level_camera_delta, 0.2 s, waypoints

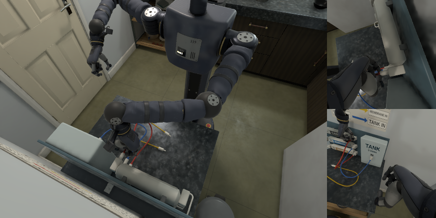R -324 625 649, 30 91 -29, -51 -10 -85, 20, tips 16 22 106, 17 71 108, 6 44 74, -10 40 66, -21 39 59. L -192 658 237, -58 81 -11, -81 -56 15, 0, tips 13 -43 104, 18 -62 107, 6 -45 63, -10 -42 57, -22 -41 51. Base. Camera 855, -3 83 56, 100 4 0

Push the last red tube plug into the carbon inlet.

R497502494501500500501t499499500i500500500m500500499r500500500l501500499 L496499482499501501501t509478481i507531480m500500499r500498499l500499499 B500500500
